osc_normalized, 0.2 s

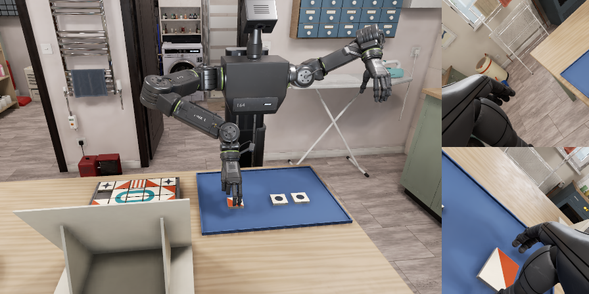R 544 -151 900, 0 -1 -100, 100 -3 0, 67, tips 13 -1 105, 20 79 105, 5 79 106, -8 34 55, -18 33 50. L 417 324 1187, 0 0 -100, -100 -1 0, 81, tips 13 10 103, 18 -89 104, 3 -90 105, -11 -90 102, -24 -88 86. Base. Camera 1355 -296 1475, -89 11 -44, 12 99 0

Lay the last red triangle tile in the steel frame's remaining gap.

[0.000, -0.001, -0.003, 0.000, 0.000, 0.000, -0.67, 0.000, 0.000, 0.000, 0.000, 0.000, 0.000, 0.000, 0.000, 0.000, 0.000, 0.000, 0.000, 0.000, 0.000, 0.000, 0.000, 0.000, 0.000, 0.000, 0.000, 0.000, -1.00, 0.000, 0.000, 0.000, 0.000, 0.000, 0.000, 0.000, 0.000, 0.000, 0.000, 0.000, 0.000, 0.000, 0.000, 0.000, 0.000, 0.000, 0.000]
